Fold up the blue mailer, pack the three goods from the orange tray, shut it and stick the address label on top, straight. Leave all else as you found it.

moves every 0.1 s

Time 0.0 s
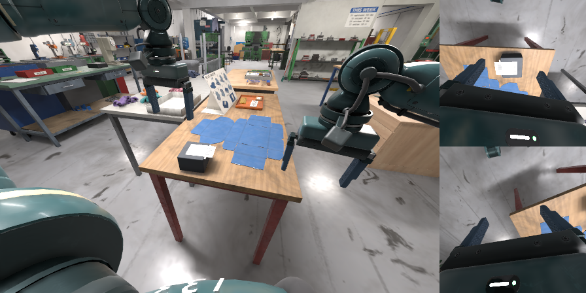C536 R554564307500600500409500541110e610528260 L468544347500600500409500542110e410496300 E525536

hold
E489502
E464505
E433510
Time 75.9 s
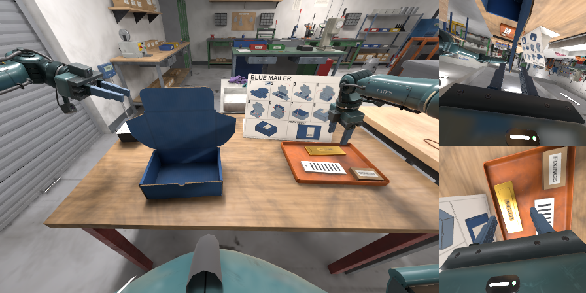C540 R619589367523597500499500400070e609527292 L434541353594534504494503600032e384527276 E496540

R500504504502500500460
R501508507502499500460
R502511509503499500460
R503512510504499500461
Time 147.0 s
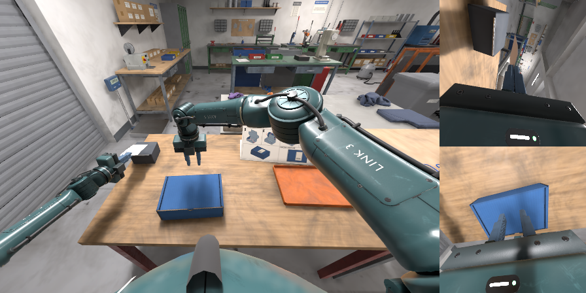C540 R475609349500600500600500506029e536534310 L401612367514521597499402521000e382585244 E496540

L530489443
L535491445
L541493449
L548495455
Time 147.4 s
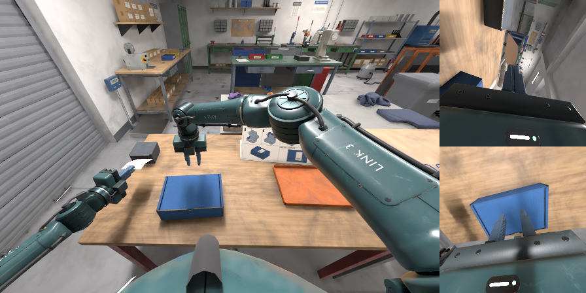C540 R475609349500600500600500506029e536534310 L418609343515521597500402521000e381587223 E496540

L553498461
L558502468500499500500
L562504474
L564506482
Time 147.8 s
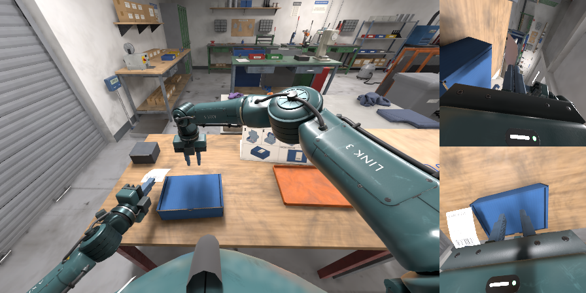C540 R475609349500600500600500506029e536534310 L443610330514521597499402521000e392598214 E496540

L566508488501500500500
L567510494
L564511498
L550508501
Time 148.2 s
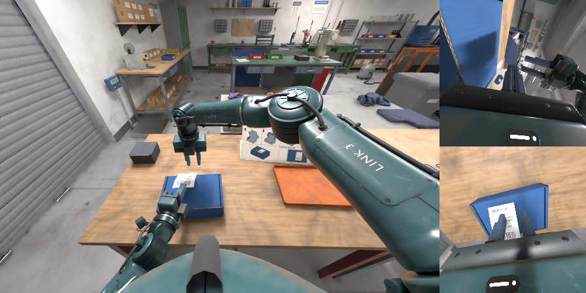C540 R475609349500600500600500506029e536534310 L471614328513520597499402520000e416613215 E496540

L532506501
L515504501
L505502500
L501501500
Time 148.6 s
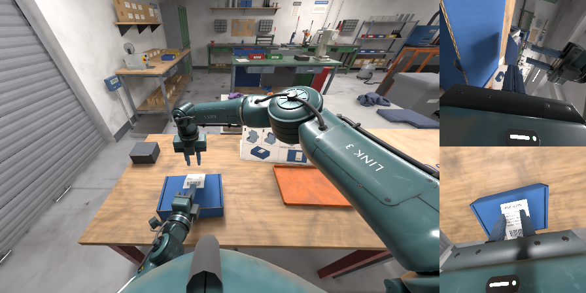C540 R475609349500600500600500506029e536534310 L477615328513520597499402520000e424616216 E496540

hold
hold
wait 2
R500512497 L500508496500499500500
R500524495 L500516493500497500500e504500490
